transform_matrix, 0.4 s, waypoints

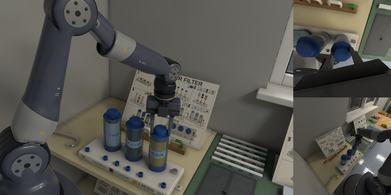R 442 -202 199, 0 0 -100, 42 -91 0, 50. Base. Camera -217 -490 686, 79 42 -45, 50 -87 6
matrix: 0.907 0.421 0.000 0.442 0.421 -0.907 -0.002 -0.202 -0.001 0.002 -1.000 0.199; gripper: 0.050
base: 0.000 0.000 0.000

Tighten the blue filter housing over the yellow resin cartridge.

matrix: 0.878 0.479 -0.003 0.442 0.479 -0.878 -0.002 -0.201 -0.004 0.001 -1.000 0.200; gripper: 0.033
